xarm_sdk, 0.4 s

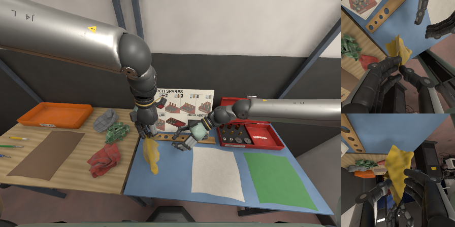R 419 -28 203, -21 81 -54, -97 -23 4, 26, tips 0 -23 145, 23 21 146, 0 21 147, -23 21 146. L 404 91 293, -6 7 -100, -73 -69 -1, 0, tips 0 10 144, 23 -1 145, 0 -7 148, -23 4 145. Base. Head 0 45. Camera 136 -1 672, 70 0 -71, 0 -100 0
right.set_servo_cartesian([418.9, -27.7, 202.5, 175.9, 56.9, -80.3])
right.set_gripper_position(175)
right.move_thumb(0.0, -22.6, 144.7)
right.move_index(23.0, 21.0, 146.4)
right.move_middle(0.0, 21.0, 146.8)
right.move_ring(-23.0, 20.7, 146.5)
left.set_servo_cartesian([403.8, 91.0, 292.9, -179.5, 5.3, -46.7])
left.set_gripper_position(0)
left.move_thumb(0.0, 10.3, 144.2)
left.move_index(23.0, -1.1, 145.4)
left.move_middle(0.0, -7.4, 147.8)
left.move_ring(-23.0, 3.7, 144.6)
base.move(0.0, 0.0, 0.0)
head.move(0.0, 45.0)

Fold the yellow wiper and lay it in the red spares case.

right.set_servo_cartesian([427.1, -15.0, 210.3, 177.2, 62.9, -75.6])
right.set_gripper_position(176)
right.move_thumb(0.0, -22.7, 144.6)
right.move_index(23.0, 20.8, 146.2)
right.move_middle(0.0, 20.7, 146.7)
right.move_ring(-23.0, 20.8, 146.4)
left.set_servo_cartesian([401.9, 95.4, 292.9, -179.6, 5.5, -58.1])
left.move_thumb(0.0, 4.9, 141.7)
left.move_index(23.0, -1.4, 145.6)
left.move_middle(0.0, -0.7, 145.7)
left.move_ring(-23.0, 2.9, 145.2)
